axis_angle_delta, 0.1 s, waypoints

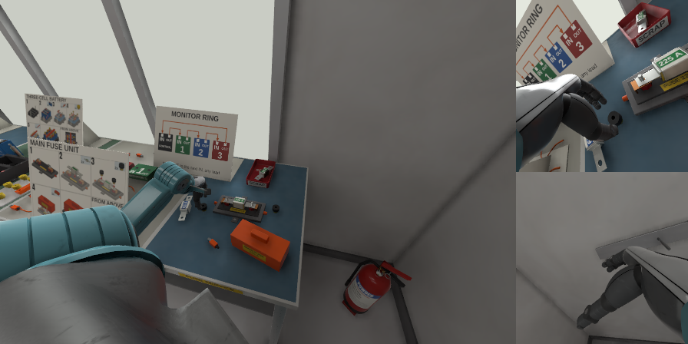R 522 -306 358, 84 31 -44, 34 -94 0, 96, tips 15 -12 123, 21 106 124, 4 106 125. L 318 545 53, -1 0 -100, -71 -70 1, 46, tips 15 -16 125, 21 -78 126, 4 -77 125. Base. Head 44 38. Camera 118 60 562, 57 55 -61, 69 -72 0

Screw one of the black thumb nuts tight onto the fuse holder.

right position: 0.0 0.0 0.0
left position: 0.0 -0.2 -2.2; rotation: -0.70 -0.70 -0.14 0.9; gripper: 4.7; thumb: 0.0 0.0 0.0; index: 0.0 -0.1 0.0; middle: 0.0 0.0 0.1
base: 0.0 0.0 0.0
head: -0.7 -0.1
